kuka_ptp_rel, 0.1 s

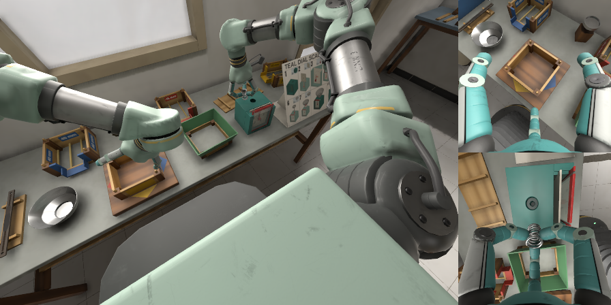R joints 107 43 -124 79 123 -95 -83, 565 -404 188, -2 -25 -97, -81 57 -13, 20, tips 0 -19 132, 16 8 132, -15 9 132. L joints 111 1 -118 120 -146 120 55, 465 69 233, 56 43 -70, 81 -47 36, 142, tips 0 82 146, 71 -41 147, -71 -41 146. Torso joints 392. Base. Camera 87 -39 633, 47 -28 -84, -51 -86 0

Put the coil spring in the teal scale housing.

R: PTP_REL {A1 -1.26, A2 0.28, A3 1.22, A4 -1.57, A5 -0.14, A6 -1.02, A7 0.31}
R: GRIP(5.4)
